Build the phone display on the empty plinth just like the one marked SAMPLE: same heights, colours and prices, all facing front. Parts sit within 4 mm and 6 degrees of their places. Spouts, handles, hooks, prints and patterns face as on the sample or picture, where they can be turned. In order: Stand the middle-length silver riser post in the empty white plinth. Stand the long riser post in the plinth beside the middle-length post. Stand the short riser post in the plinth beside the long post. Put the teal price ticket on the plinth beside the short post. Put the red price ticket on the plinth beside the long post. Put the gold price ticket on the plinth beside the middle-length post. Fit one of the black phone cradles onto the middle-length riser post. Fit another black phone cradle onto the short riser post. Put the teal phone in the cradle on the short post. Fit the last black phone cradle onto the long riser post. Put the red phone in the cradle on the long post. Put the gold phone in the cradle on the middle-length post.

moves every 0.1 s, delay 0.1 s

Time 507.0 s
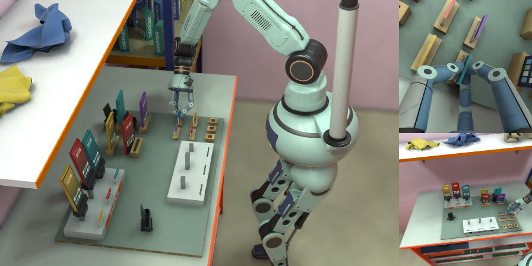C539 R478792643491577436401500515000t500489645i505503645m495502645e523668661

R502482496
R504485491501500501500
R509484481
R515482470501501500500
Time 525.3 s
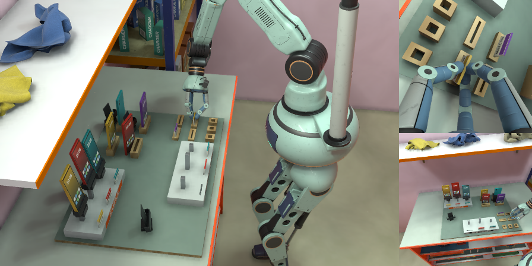C539 R492792641492578438401500513000t500489645i505503645m495502645e527664661

R500483499
R502482493501499501500
R504485485
R506485472502499501500
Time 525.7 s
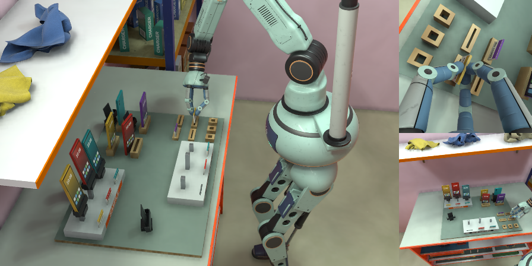C539 R493784637492579439401499512000t500489645i505503645m495502645e531658657

R509484460502499502500
R511484452
R511486449501500501500
R510488449500501501500
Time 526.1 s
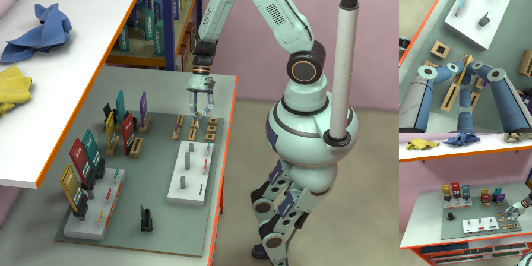C539 R497779619490580441401497511000t500489645i505503645m495502645e539650644

R510489449499502501500
R510490448499502501500
R509491446499502501500
R508493446499502501500
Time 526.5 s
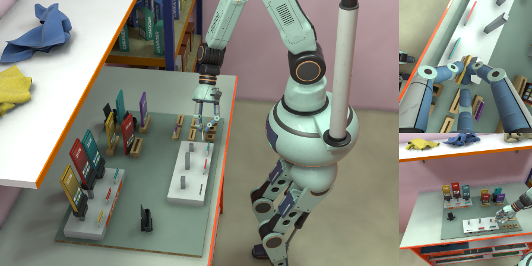C539 R501774596487580441401495514000t500489645i505503645m495502645e546646633

R507494446499502501500
R505497447
R503500446499501501500
R499505446
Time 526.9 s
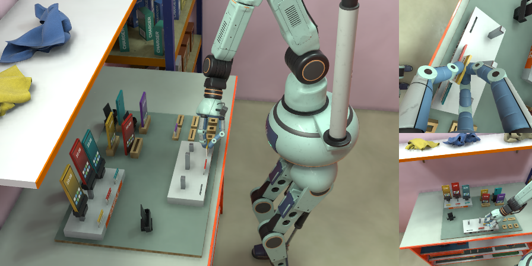C539 R503773573485579441402494517000t500489645i505503645m495502645e548645623

R496509447499499502500
R491515452500498503500
R487520460500498503500
R487519472500497502500
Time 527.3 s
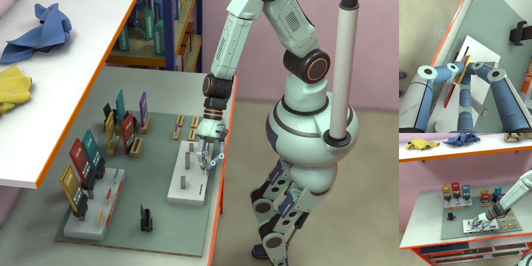C539 R501779552484579441401491515000t500489645i505503645m495502645e542651611

R489515483500497502500
R494508492
R498503498
hold
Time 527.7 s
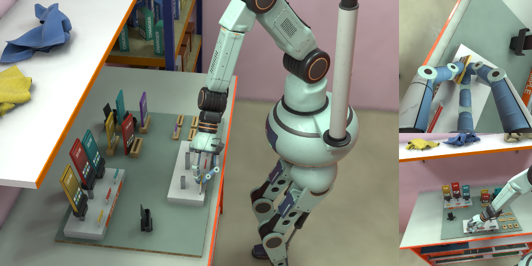C539 R498783547484579441401489512000t500489645i505503645m495502645e538655607

hold
R499502500499501499500
R500504500498501497500
R500504500
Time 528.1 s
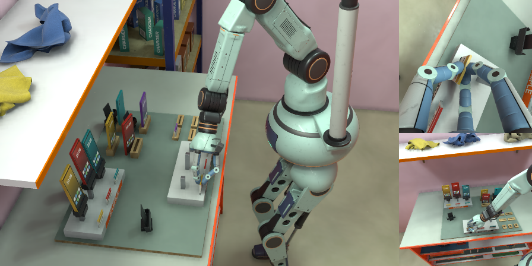C539 R498784547485578440401492513000t500489645i505503645m495502645e537656607

R500504500
R500503500
R500503500
R499503500
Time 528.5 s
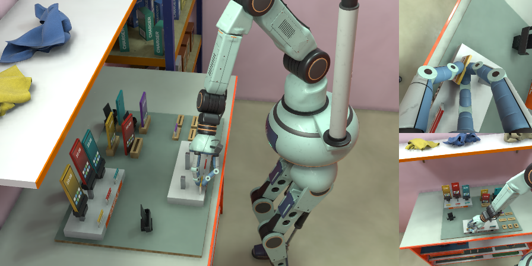C539 R498785547486578439401492513000t500489645i505503645m495502645e536657607

R498503501
hold
hold
R500500500
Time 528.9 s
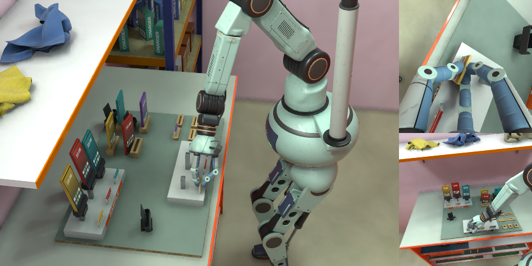C539 R497786548486578439401492513000t500489645i505503645m495502645e535658606

hold
R500501500
R500503500500500501500
R500505500
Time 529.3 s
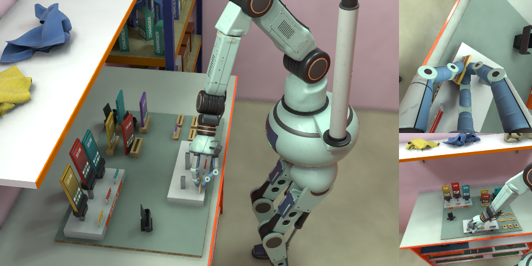C539 R497786548486578439401492513000t500489645i505503645m495502645e535658606

R500504500
hold
R500501500
hold
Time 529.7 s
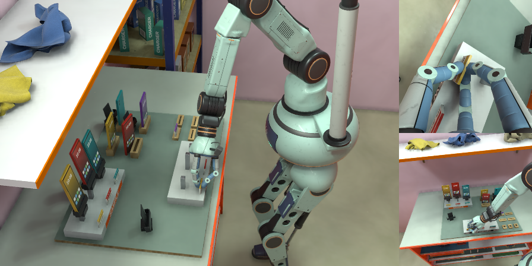C539 R497787548485578439401491513000t500489645i505503645m495502645e534658606

Rt500521487i473484477m526485478
R500500500t500508497i490494494m510494494
Rt500499500i501500500m499500500
Rt500497500i502501500m498501500
Rt500496499i503502499m496502499
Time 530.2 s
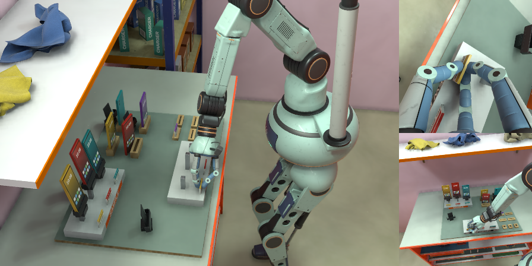C539 R497787548485578439401491513004t500486646i507504646m493503646e534658606

hold
Rm498501500
Rt500500501i505503501m496503501
Rt500501501m496503501
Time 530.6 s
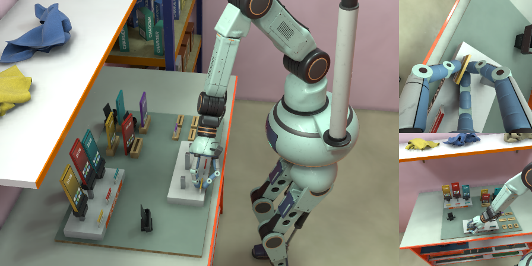C539 R497787548485578439401491513010t500484645i510506646m490505645e534658606

Ri504502501m496503501
Rt500500501
Ri502501500
Rt500499500
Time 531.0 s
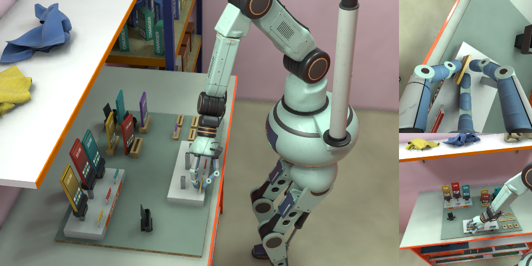C539 R497787548485578439401491513016t500484647i513508646m486508646e534658606

hold
R500497500t500499500m499501500
R500488500t500499500i501500500
R499480500
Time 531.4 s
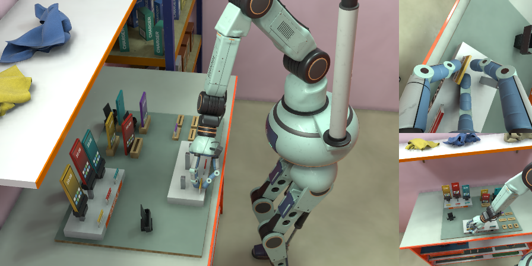C539 R497785548485578439401491513018t500483647i514509646m486509646e536657607

R498479499499500500500
R496482496498499499500
R488482489498498498500
R479480481497497497500
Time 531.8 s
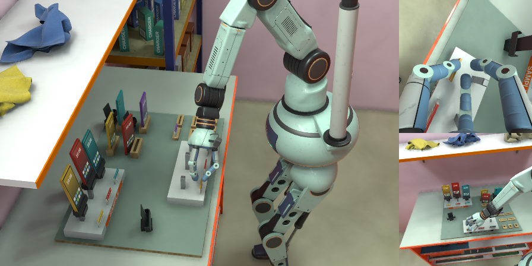C539 R495776545487577437401493512018t500483647i515508646m485509646e539653609

R468480474496495496500
R460484472497494495500
R455490471498493494500
R454495471498492493500
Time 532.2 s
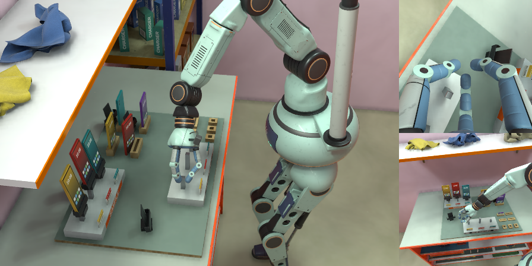C539 R477769532501575433400502501019t500483647i515508646m485509646e532660606

R453499472498492493500
R453502473498493493500
R455505473498495492500
R461507474498498492500
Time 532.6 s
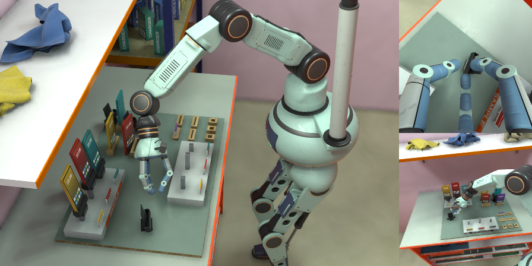C539 R460770522515573433401513492019t500483647i515508646m485509646e516680599

R472508480497500494500
R483506487497502495500
R492502494
hold
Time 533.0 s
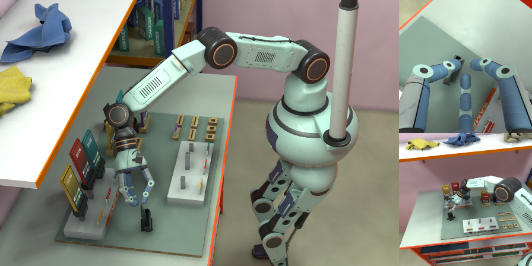C539 R452773516520570431402521492019t500483647i515508646m485509646e510695596

hold
R500500500
hold
R500502500
R501509500
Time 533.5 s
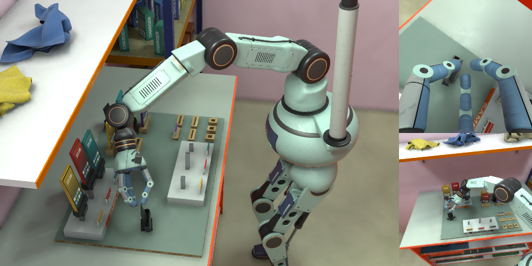C539 R452773515520570431402520493019t500483647i515508646m485509646e510695596

R502517500
R504519500
R504518500
R503515500
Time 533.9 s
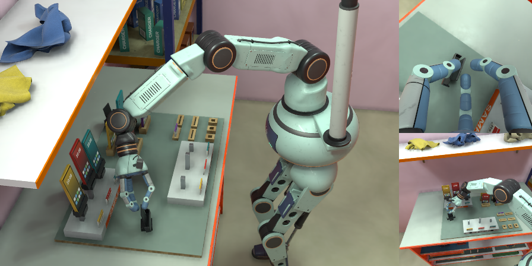C539 R453779515520570431402520493019t500483647i515508646m485509646e509697595

R503512500
R502506500
hold
hold
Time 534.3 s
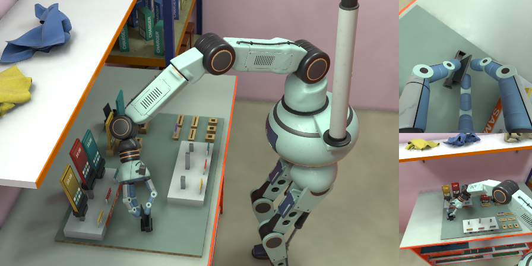C539 R454784515520569431402520493019t500483647i515508646m485509646e509698595

Rt500505500i496498500m503498500
hold
Rt500505500i496498500m503498500
Rt500505500i496498500m504498500
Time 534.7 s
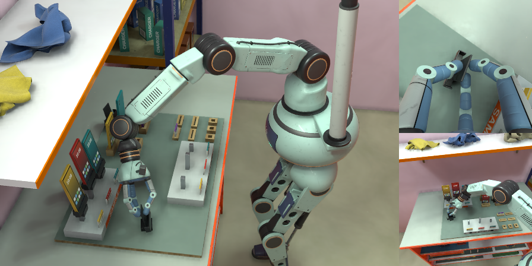C539 R454784515519570431402520493011t500487647i512507646m488507646e509698595

Rt500505500i496498500m504498500
Rt500501500i496497500m504498500
Ri500500499m504497500
Rt500499499m505496499
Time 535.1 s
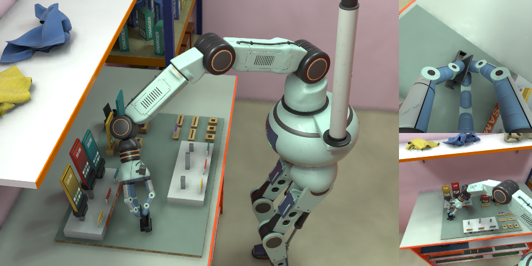C539 R454783516519570431402520493006t500489647i509506647m492506647e509698595

Rm505496499
Rt500509496i491494495m508494494
Rt500521488i477486484m521488483
Rt500530480i468481472m530482470
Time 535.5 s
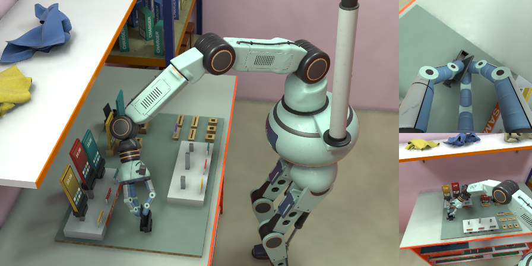C539 R454784515519570431402520493000t500491646i506505645m495504645e509698595

Rt500530479i467480469m532480468
Rm532480467
hold
hold
